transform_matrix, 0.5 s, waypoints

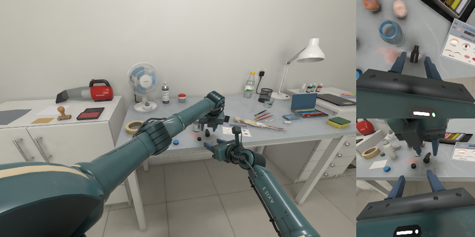R 609 238 46, 48 80 -35, 86 -51 0, 57. L 707 308 46, 36 22 -91, 51 -86 -1, 48. Camera 102 54 458, 70 52 -48, 59 -80 0
right matrix: 0.179 0.858 0.482 0.609 0.303 -0.514 0.803 0.238 0.936 0.002 -0.352 0.046; gripper: 0.057
left matrix: 0.782 0.512 0.356 0.707 0.463 -0.859 0.219 0.308 0.418 -0.007 -0.909 0.046; gripper: 0.048

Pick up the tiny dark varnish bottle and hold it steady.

right matrix: 0.180 0.858 0.482 0.609 0.303 -0.514 0.803 0.238 0.936 0.001 -0.352 0.046
left matrix: 0.774 0.528 0.350 0.718 0.477 -0.849 0.225 0.315 0.416 -0.007 -0.909 0.020; gripper: 0.002
